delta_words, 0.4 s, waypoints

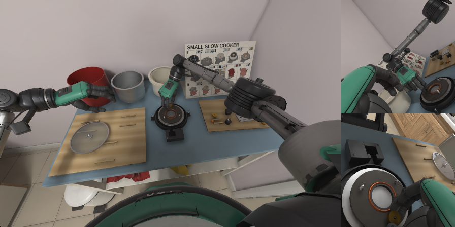R -1 463 425, 1 100 -1, -63 0 -77, 18, tips 15 29 124, 24 62 125, 6 62 125, -10 43 56, -22 42 51. L -236 316 291, 51 81 28, -72 58 -38, 46, tips 15 -16 125, 24 -77 125, 6 -77 125, -10 -40 66, -21 -39 60. Base. Head -9 48. Camera 514, 1 79 62, 100 -1 0

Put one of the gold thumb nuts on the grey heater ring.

R right 2 up 1 away 1 cw 14 tipleft 1 close 15t501510497i499493498m500496498r500500500l500500500 L right 0t500500500i500501500m500501500r500500500l500500500 B500500500
